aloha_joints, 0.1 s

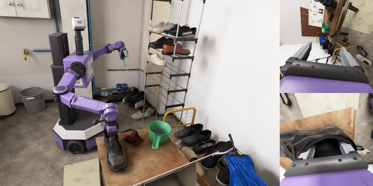R joints 142 100 36 79 -65 -104 -2, 378 -660 554, 0 0 -100, -30 95 0, 75. L joints 105 59 100 124 100 48 -105, 444 16 879, 30 -84 -45, -16 43 -89, 94. Torso joints 418. Base. Camera 472 -1487 1277, 7 90 -43, 100 -5 6
[1.829, 1.031, 1.748, 2.169, 1.740, 0.837, -1.836, 1.00, 2.477, 1.746, 0.622, 1.375, -1.133, -1.809, -0.031, 0.80, 0.418, 0.000, 0.000, 0.000]

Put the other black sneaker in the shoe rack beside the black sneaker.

[1.829, 1.031, 1.748, 2.169, 1.740, 0.837, -1.836, 1.00, 2.477, 1.745, 0.621, 1.372, -1.127, -1.812, -0.027, 1.00, 0.418, 0.000, 0.000, 0.001]
